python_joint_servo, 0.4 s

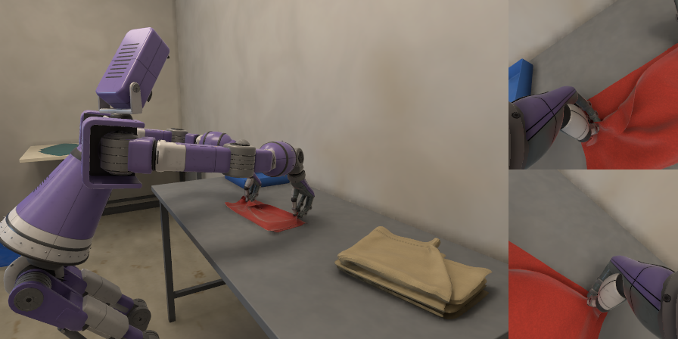R joints 114 17 -92 47 79 -66 27, 682 -119 830, -31 -3 -95, 95 9 -31, 0, tips 13 40 124, 17 49 125, 3 49 125, -12 47 122. L joints 112 31 -89 78 70 -77 59, 598 125 826, -37 -6 -93, -91 -15 37, 0, tips 16 -45 122, 24 -55 125, 4 -53 124, -13 -50 122. Torso joints 361. Base. Camera -15 -1122 1273, 45 87 -22, 89 -46 -1
right.servo_j([1.994, 0.294, -1.597, 0.817, 1.371, -1.147, 0.476])
right.gripper.move(0.000)
right.move_thumb(0.013, 0.040, 0.124)
right.move_index(0.017, 0.049, 0.125)
right.move_middle(0.003, 0.049, 0.125)
right.move_ring(-0.012, 0.047, 0.122)
left.servo_j([1.955, 0.537, -1.560, 1.363, 1.220, -1.336, 1.035])
left.gripper.move(0.000)
left.move_thumb(0.016, -0.045, 0.122)
left.move_index(0.024, -0.055, 0.125)
left.move_middle(0.004, -0.053, 0.124)
left.move_ring(-0.013, -0.050, 0.122)
torso.move(0.361)
base.move(0.000, 0.000, 0.000)

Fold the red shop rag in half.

right.servo_j([1.992, 0.313, -1.599, 0.856, 1.351, -1.124, 0.502])
right.gripper.move(0.016)
right.move_thumb(0.015, 0.026, 0.124)
right.move_index(0.020, 0.067, 0.126)
right.move_middle(0.004, 0.064, 0.125)
right.move_ring(-0.013, 0.069, 0.123)
left.servo_j([1.955, 0.545, -1.561, 1.378, 1.201, -1.326, 1.047])
left.gripper.move(0.021)
left.move_thumb(0.015, -0.025, 0.124)
left.move_index(0.021, -0.070, 0.125)
left.move_middle(0.004, -0.069, 0.125)
left.move_ring(-0.013, -0.073, 0.123)
